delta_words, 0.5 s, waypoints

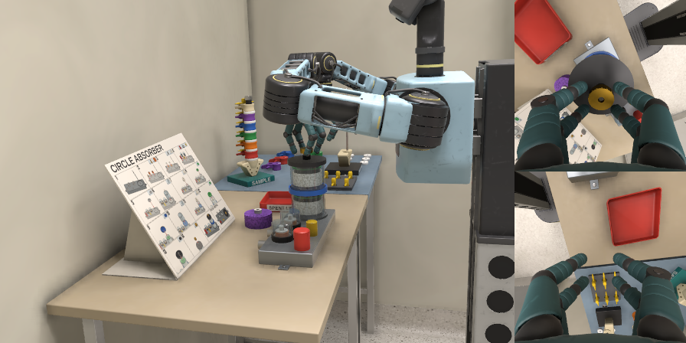R 189 287 1641, -1 100 0, -92 -1 40, 33, tips 19 -25 131, 19 25 131, -19 25 131, -19 -25 131. L 115 281 1420, 0 100 0, 67 0 -74, 33, tips 19 24 131, 19 -25 132, -19 -23 132, -19 23 132. Base. Camera 506, -1 23 97, 100 5 0

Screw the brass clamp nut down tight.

R near 1 open 1t500499500i500501500m500500500r500500500 L right 1 ccw 69 close 2t500499500i500501499m500499499r500500500 B500500500
